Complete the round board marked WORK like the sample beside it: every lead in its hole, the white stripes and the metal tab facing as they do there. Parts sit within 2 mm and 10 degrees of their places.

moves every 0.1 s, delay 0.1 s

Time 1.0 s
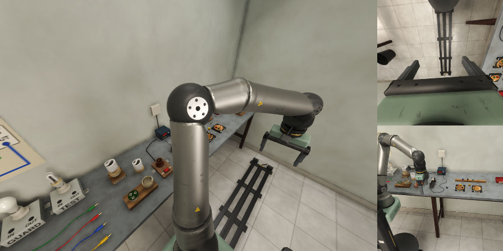C535 R589600338506600501426504567110e499530314

hold
B500497500
B500491500
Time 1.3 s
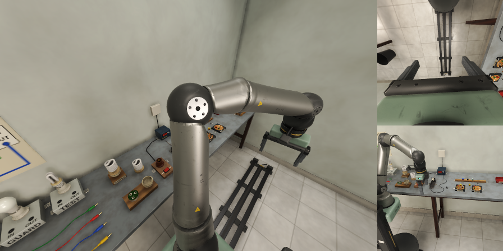C535 R589600338506600501426504568110e499530314

B500481500
B500472500
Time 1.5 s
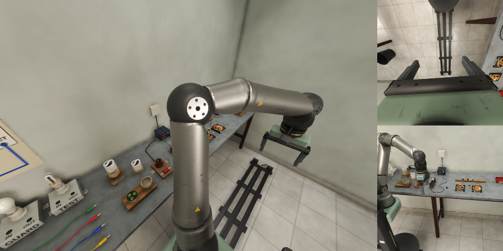C535 R589600338506600501426504568110e499530314

B500463500
B500455500
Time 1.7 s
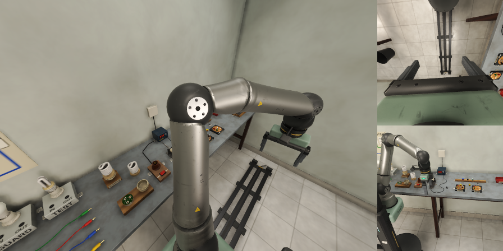C535 R589600338506600501426504568110e499530314

B500449500
B500444501
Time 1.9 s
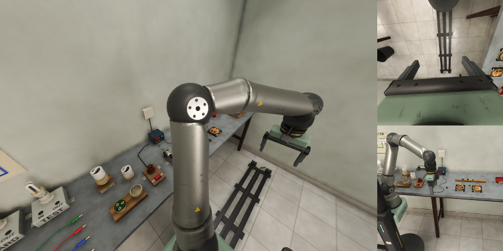C535 R589600338506600501426504568110e499530314

B500439501
B500435500
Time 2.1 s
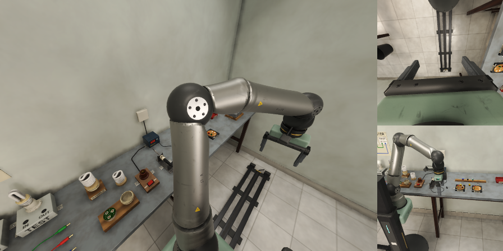C535 R589600338506600501426504568110e499530314

B500433500
B500432500
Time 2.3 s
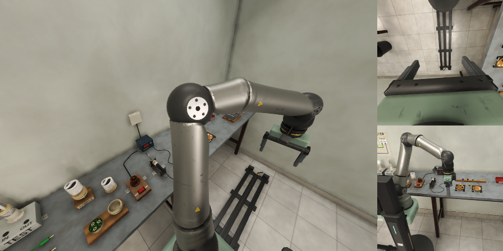C535 R589600338506600501426504568110e499530314

B500433500
B500435501
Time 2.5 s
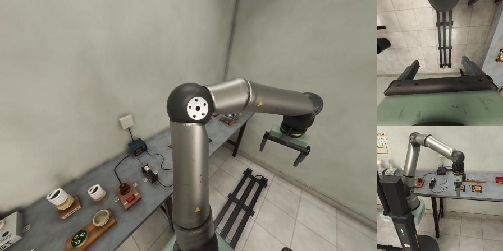C535 R589600338506600501426504568110e499530314

B500438501
B499442500
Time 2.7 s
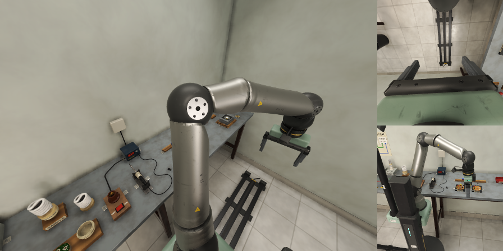C535 R589600338506600501426504568110e499530314

B499447500
B500454500
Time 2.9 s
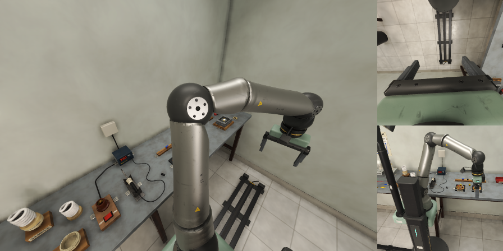C535 R589600338506600501426504568110e499530314

B500461500
B500469500
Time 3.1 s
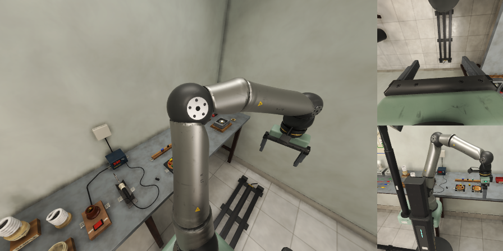C535 R589600338506600501426504567110e499530314

B500478500
B500488500
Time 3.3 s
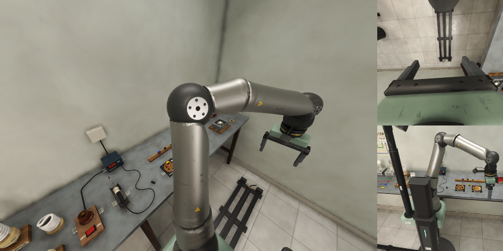C535 R589601338506600500426504567110e499530314

hold
hold
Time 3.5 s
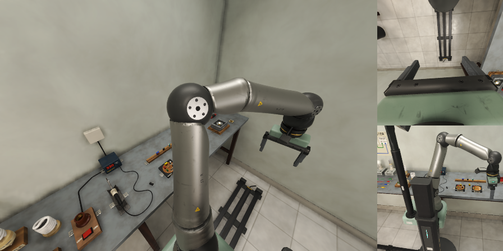C535 R589600338506600501426504568110e499530314

hold
hold
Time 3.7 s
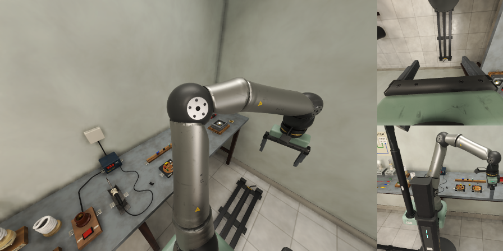C535 R589600338506600501426504568110e499530314

hold
R494503505502494498460
R487508511504487497460
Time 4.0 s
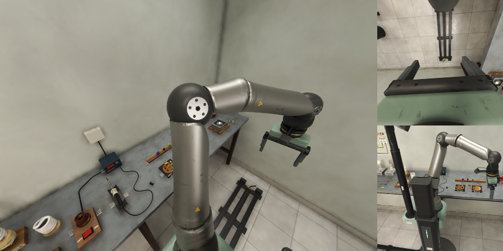C535 R589601338506600501426504567110e498530313

R479512517506480495460
R474515523506474494460
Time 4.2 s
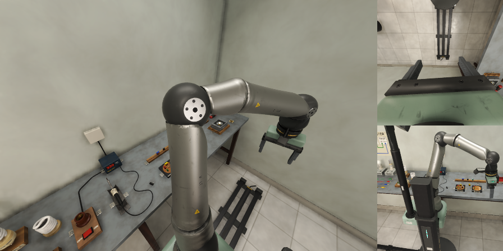C535 R586603341509599506418504557069e495528308

R466519529506469493460
R461522534505465493460
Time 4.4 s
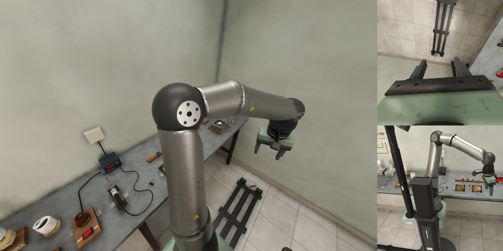C535 R579606347512598513408506538070e491527302

R458524536503464495460
R457525537501464496488e509495483
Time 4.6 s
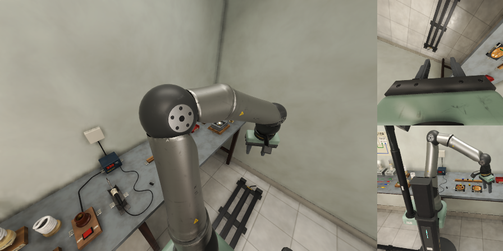C535 R570612355513597519401511512026e489526299

R458525536499465498500e519495489
R459523535498467500500e518498503
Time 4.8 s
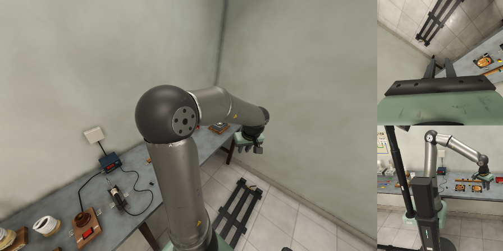C535 R560617364509597522402513484023e493525296

R460522535498469503500e508504520
R460522535498470505500e498509534
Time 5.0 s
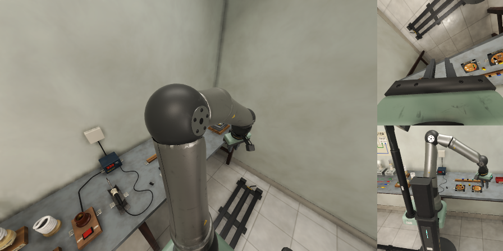C535 R551623371503598522409512460023e494526300

R458524536498470507500
R456526538497469509500
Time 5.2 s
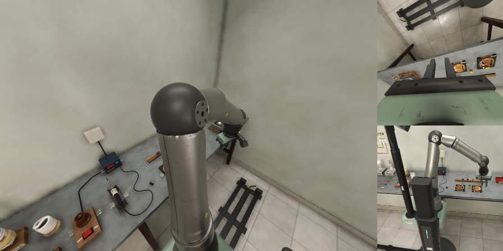C535 R543628379495598520420508440023e493529309

R455527539497469512500
R454527540498470515500
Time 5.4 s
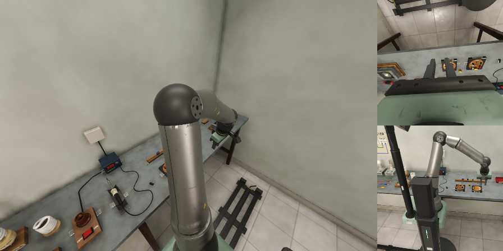C535 R533634388484598515437501422023e492534320

R455527540499471517500
R455527540500472519500
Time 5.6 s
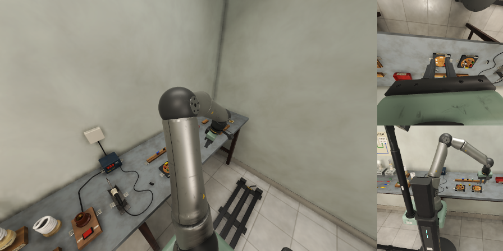C535 R522639396470595508457494410023e493541332

R455527539500473521500
R456527539501475522500
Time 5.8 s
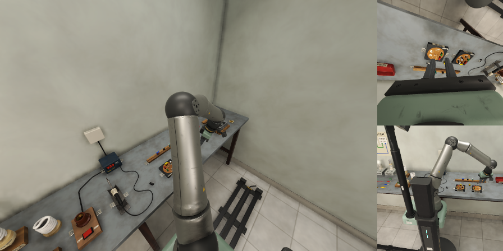C535 R512645405456590500478489403023e496550343

R456528539502477524500
R456528538502479526500
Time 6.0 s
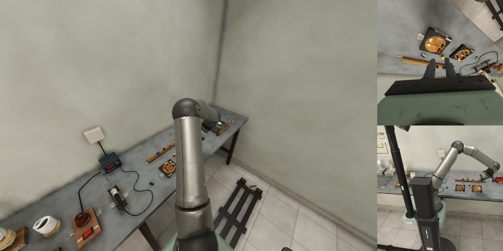C535 R502651414442581490499488401023e500561353

R460528535502482526500e520569541
R466527531502485524500e519572534
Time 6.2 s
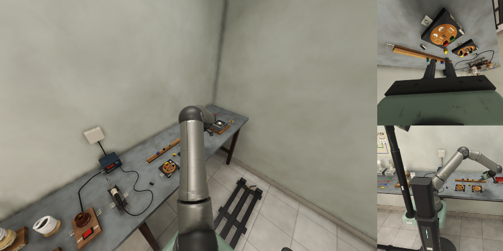C535 R493657422430569481517491402023e505576363

R475525523502490519500e516563524
R486522513501495513500
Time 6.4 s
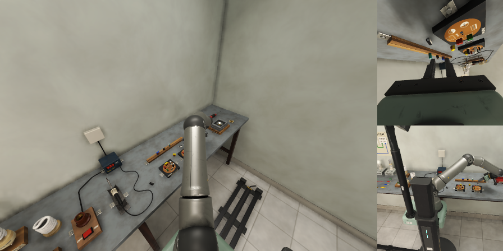C535 R486663428422557474529496404023e508590368

R494516505501498507500
R499508502
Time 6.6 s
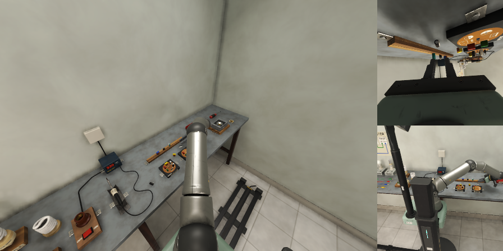C535 R483667430418551472532499405023e510596370

hold
hold
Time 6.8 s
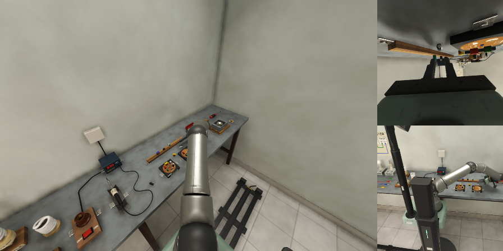C535 R483668431418550472532500405023e510597370

hold
R501507500
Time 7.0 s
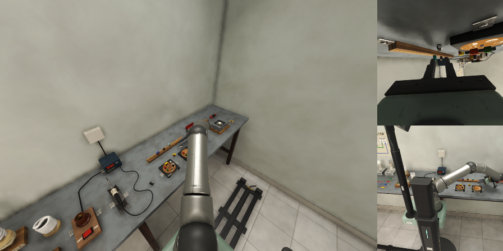C535 R483668431418550473532500405023e510597370

R502513500
R502516500
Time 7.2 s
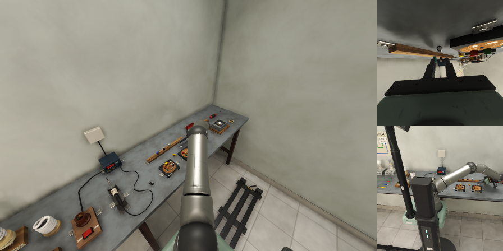C535 R484671431418550473532500405023e510599370

R501514500
R500511500
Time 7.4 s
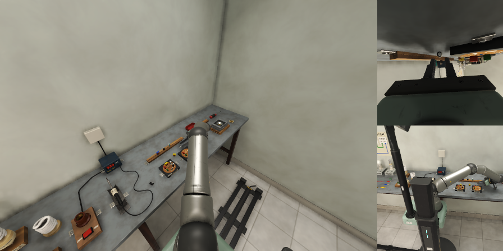C535 R484674431418550472532500405023e511601371

R500507500
R500504500
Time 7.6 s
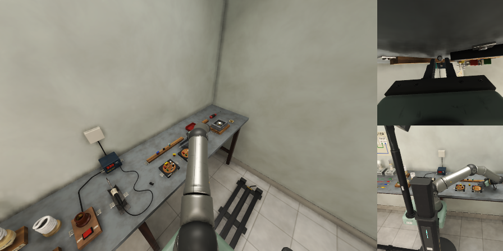C535 R484676431418550473532500405023e511602371

hold
hold
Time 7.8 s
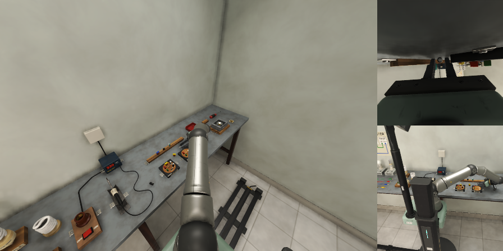C535 R484676431418550473532500405023e511603371

R500500500500500500477
hold
hold
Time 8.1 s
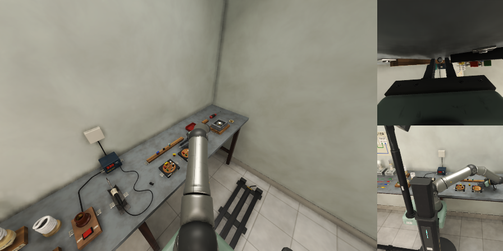C535 R484676431418550473532500405011e511603371

hold
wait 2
R500490500
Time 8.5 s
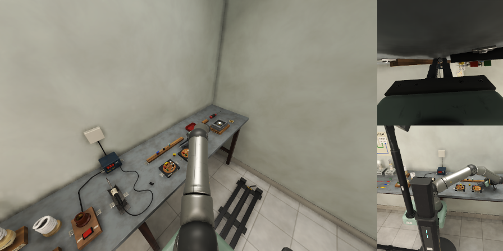C535 R484676431418550473532500405011e511603371

R500480500502500498500
R502477498508500491500
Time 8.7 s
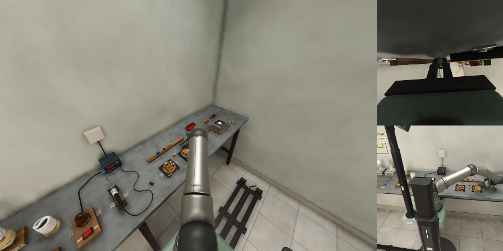C535 R484673431418550473532500405011e510598370

R503478497515501484500
R505483495519501479500
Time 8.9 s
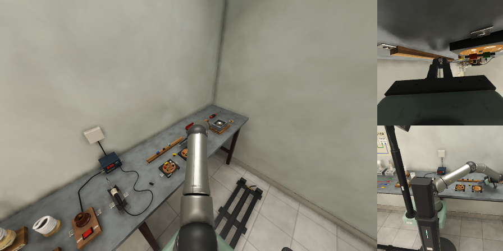C535 R484669430423559478531505405011e505586367

R507489494521501476500
R507493494521500474500e460447467
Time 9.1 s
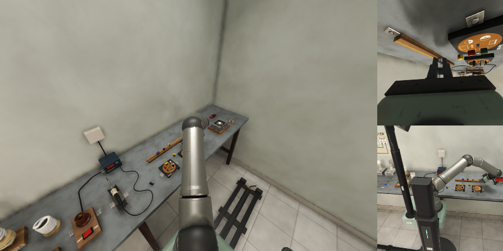C535 R485665429434574489532515406011e498572360

R508494493521499473500e460455465
R508497493520499473500e463463464
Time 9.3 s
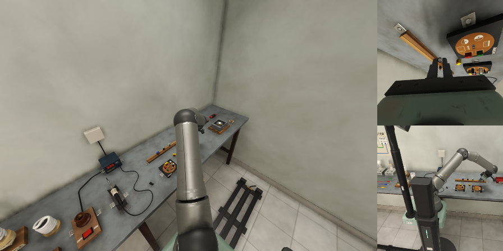C535 R487664428450586502536523410011e489562353

R509498493519498473500e464470465
R508499493518497471500
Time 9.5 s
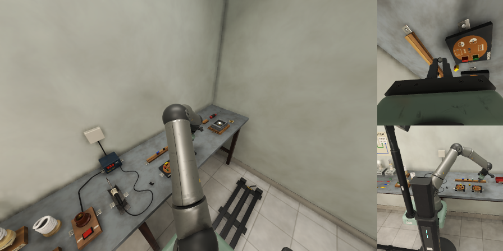C535 R489663426468594515542528414011e482555345

R509499492516496470500
R511500490513495469500
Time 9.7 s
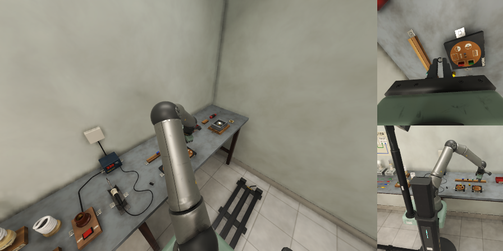C535 R491663424489596527551529419011e473552338

R512502490509494469500
R511504490504493472500
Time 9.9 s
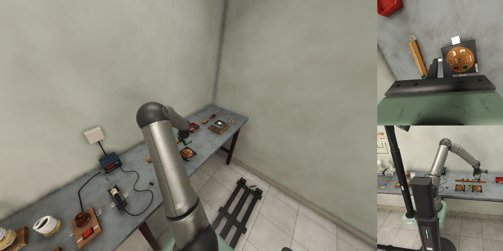C535 R493663422509593535561523424011e463553333

R511506491499494476500
R508511494497496484500
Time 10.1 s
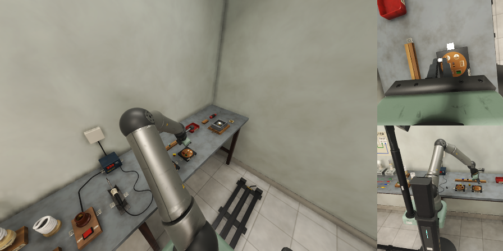C535 R496664419525589538568511428011e452558330

R504515497497498491500
R503511499
